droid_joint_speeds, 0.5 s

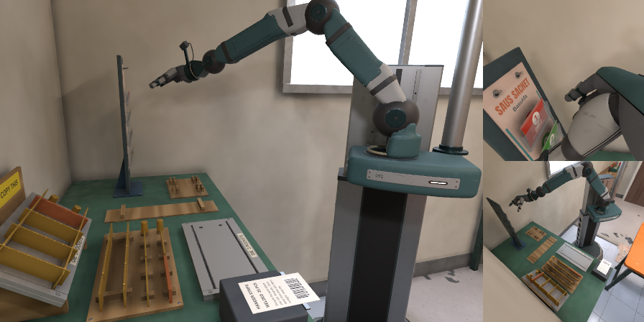R joints 94 33 82 -5 72, 44 -774 388, 53 -72 -45, -80 -60 1, 64, tips 15 -7 124, 15 101 125, 6 44 74. Torso joints 644. Base. Camera 1008 -102 412, -91 -32 -25, -34 94 2

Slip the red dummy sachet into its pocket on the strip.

[-0.02, -0.33, 0.54, -0.22, 0.02, 0.33, 0.000, 0.000, 0.000, 0.000, 0.000, 0.000, 0.000, 0.000, 0.000, 0.000, 0.000, 0.000, 0.000]
